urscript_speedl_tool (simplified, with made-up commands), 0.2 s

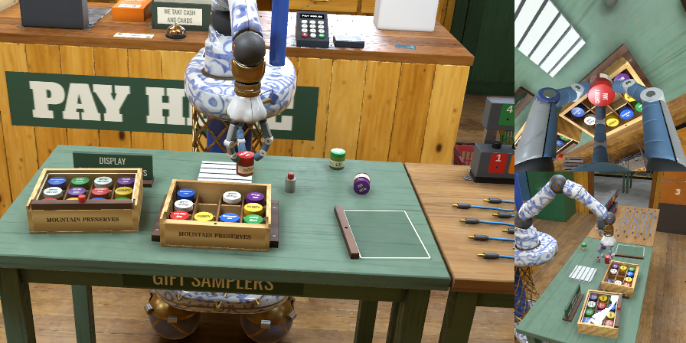R -1 616 1389, 0 100 1, 30 1 -95, 39, tips 0 -26 146, 24 14 146, -24 14 146. Base. Camera 760, 2 43 90, 100 -4 0

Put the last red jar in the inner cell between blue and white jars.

speedl(in_tool([-0.094, 0.156, 0.000, 0.00, 0.00, 1.48]), a=5)
rq_move(214)
set_thumb([0.000, 0.000, 0.000])
set_index([0.000, 0.000, 0.000])
set_middle([0.000, 0.000, 0.000])
set_base([0.000, 0.000, 0.00])
